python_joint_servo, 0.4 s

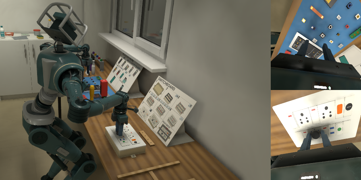R joints 103 101 -114 134 -99 84 35, 269 -383 68, -1 0 -100, -1 -100 0, 34. L joints 114 102 -111 120 -93 95 -47, 299 457 117, 0 0 -100, 91 41 0, 48. Torso joints 271. Base. Camera -203 -1465 814, 42 82 -38, 90 -42 9
right.servo_j([1.802, 1.756, -1.982, 2.342, -1.722, 1.472, 0.615])
right.gripper.move(0.034)
left.servo_j([1.998, 1.782, -1.939, 2.100, -1.616, 1.658, -0.815])
left.gripper.move(0.048)
torso.move(0.271)
base.move(0.000, 0.000, 0.000)

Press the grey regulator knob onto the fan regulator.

right.servo_j([1.917, 1.855, -1.935, 2.388, -1.653, 1.621, 0.558])
right.gripper.move(0.044)
left.servo_j([1.996, 1.783, -1.941, 2.100, -1.618, 1.655, -0.815])
